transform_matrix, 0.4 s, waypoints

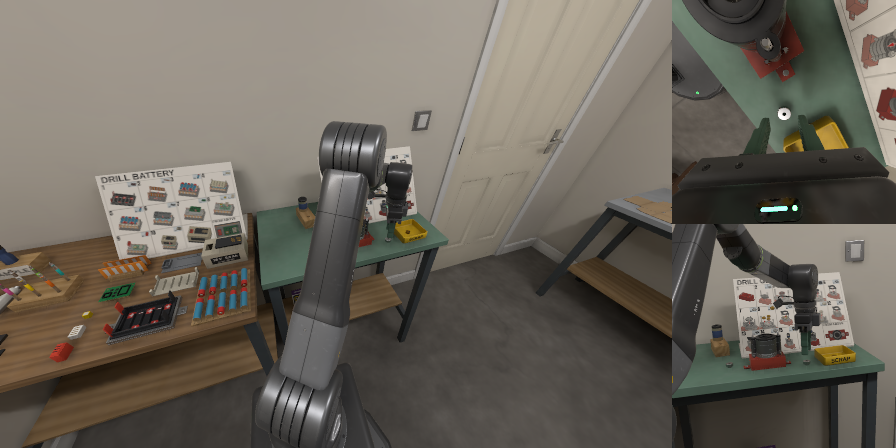R 507 -390 904, 0 0 -100, 92 -38 0, 40. Base. Camera -84 -24 1427, 78 -20 -59, -26 -97 0
matrix: 0.381 0.925 0.004 0.507 0.925 -0.381 0.002 -0.390 0.004 0.003 -1.000 0.904; gripper: 0.040
base: 0.000 0.000 0.000

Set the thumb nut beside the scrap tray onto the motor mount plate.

matrix: 0.384 0.923 0.005 0.507 0.924 -0.384 0.000 -0.390 0.002 0.004 -1.000 0.867
